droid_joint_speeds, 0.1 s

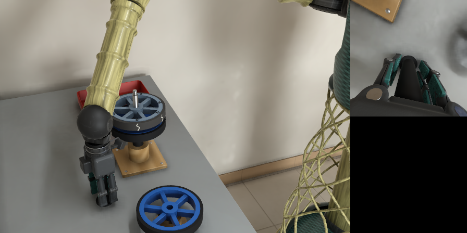R joints 106 43 38 85 -71 -51 -137, 807 -402 33, 0 0 -100, 24 97 0, 46. Torso joints 685. Camera 1294 385 868, -58 -60 -55, -72 70 0

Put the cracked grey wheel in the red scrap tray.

[0.10, 0.03, -0.04, 0.07, 0.03, -0.03, 0.17, 0.59, 0.001]
